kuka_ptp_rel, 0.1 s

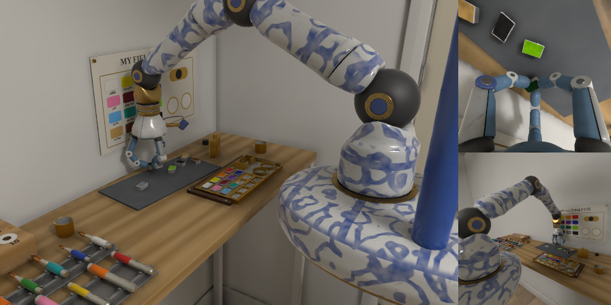R joints 2 56 5 73 -5 51 -99, 635 11 26, 1 0 -100, -23 97 0, 17, tips 0 -18 133, 13 7 132, -15 10 133. Torso joints 532. Base. Camera -77 761 474, 49 -79 -37, -85 -53 1

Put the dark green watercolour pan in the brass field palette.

PTP_REL {A1 -0.16, A2 -2.55, A3 -1.07, A4 4.56, A5 0.92, A6 -1.92, A7 3.68}
GRIP(2.7)
